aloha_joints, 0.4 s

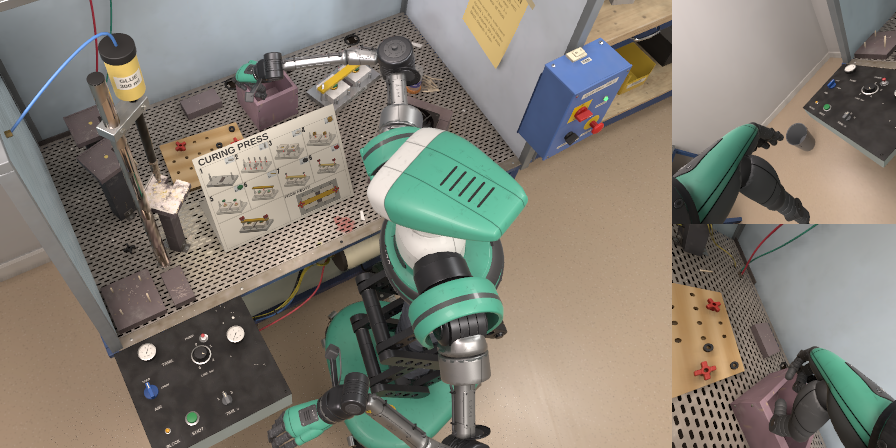R joints 81 113 -86 99 61 -55 42, 322 -703 169, -15 -14 -98, 70 -72 0, 17, tips 17 24 107, 17 70 108, 6 44 74, -10 40 66, -21 39 60. L joints 12 54 18 137 56 -99 29, 410 314 254, 0 0 -100, -100 0 0, 96, tips 15 12 123, 21 -106 124, 4 -106 125, -13 -107 122, -28 -104 102. Torso joints 244. Base. Camera 490 709 1758, -16 -49 -86, -97 25 4
[0.209, 0.951, 0.309, 2.388, 0.975, -1.726, 0.499, 1.00, 0.015, 0.012, 0.123, 0.021, -0.106, 0.124, 0.004, -0.106, 0.125, -0.013, -0.107, 0.122, -0.028, -0.104, 0.102, 1.413, 1.967, -1.500, 1.721, 1.058, -0.961, 0.727, 0.18, 0.017, 0.024, 0.107, 0.017, 0.070, 0.108, 0.006, 0.044, 0.074, -0.010, 0.040, 0.066, -0.021, 0.039, 0.060, 0.244, 0.000, 0.000, 0.000]

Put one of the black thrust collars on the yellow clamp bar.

[0.208, 0.951, 0.310, 2.389, 0.976, -1.726, 0.499, 1.00, 0.015, 0.012, 0.123, 0.021, -0.106, 0.124, 0.004, -0.106, 0.125, -0.013, -0.107, 0.122, -0.028, -0.104, 0.102, 1.329, 1.717, -1.604, 1.530, 0.942, -0.834, 0.921, 0.18, 0.017, 0.024, 0.107, 0.016, 0.069, 0.108, 0.007, 0.044, 0.075, -0.010, 0.040, 0.066, -0.021, 0.039, 0.060, 0.244, 0.000, 0.000, 0.000]
